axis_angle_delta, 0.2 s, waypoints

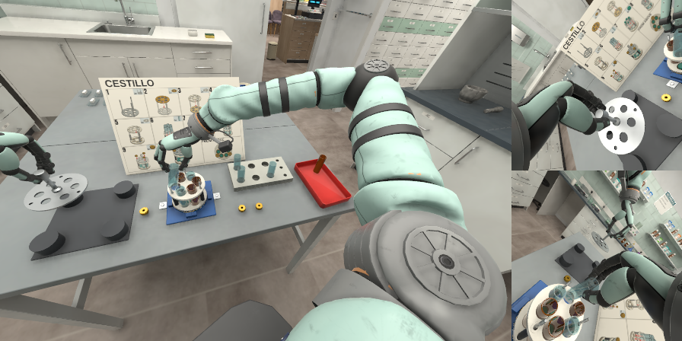R 507 -106 156, 7 24 -97, 34 91 25, 19, tips 13 23 104, 20 54 105, 6 54 105. L 571 119 202, 0 0 -100, -87 50 0, 11, tips 13 -26 104, 20 -50 106, 5 -50 105. Base. Camera 142 -52 495, 52 -47 -71, -60 -79 9

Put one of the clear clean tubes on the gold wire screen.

right position: -0.2 -0.3 -0.1; gripper: 0.4; thumb: 0.2 1.2 -0.3; index: -0.1 -0.7 -0.2; middle: 0.0 -0.5 -0.2
left position: 0.0 0.0 0.0; gripper: 0.0; thumb: 0.1 -1.0 -0.3; index: -0.1 0.6 -0.2; middle: 0.0 0.3 -0.1
